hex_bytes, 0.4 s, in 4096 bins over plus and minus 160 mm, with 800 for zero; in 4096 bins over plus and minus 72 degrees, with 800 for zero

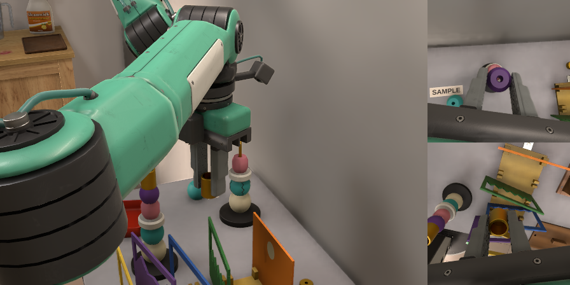R -12 392 677, -1 100 -1, 72 0 -70, 23. L 20 404 885, 57 82 7, 12 0 -99, 30. Camera 590, -1 44 90, 100 2 0

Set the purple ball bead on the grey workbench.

800800800800800800FED47585C9FB800800800C94
